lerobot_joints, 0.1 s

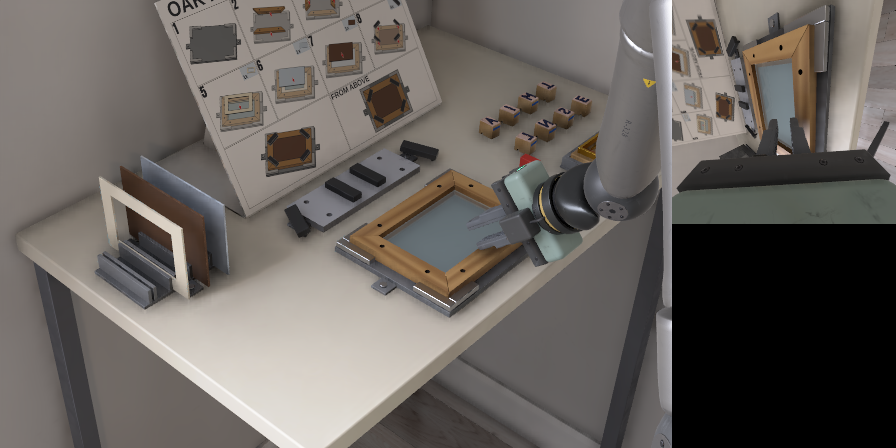R joints 41 33 -7 127 113 40 -62, 473 -293 898, 74 0 -67, -67 0 -74, 17. Torso joints 521. Camera -93 570 1665, 55 -58 -60, -72 -69 0
{"j1.pos": 41.2, "j2.pos": 32.6, "j3.pos": -7.3, "j4.pos": 127.1, "j5.pos": 112.8, "j6.pos": 40.0, "j7.pos": -62.2, "grip.pos": 15, "t1.pos": 521.0}

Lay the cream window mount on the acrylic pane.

{"j1.pos": 41.7, "j2.pos": 31.5, "j3.pos": -7.6, "j4.pos": 128.0, "j5.pos": 111.8, "j6.pos": 40.2, "j7.pos": -61.8, "grip.pos": 15, "t1.pos": 521.0}
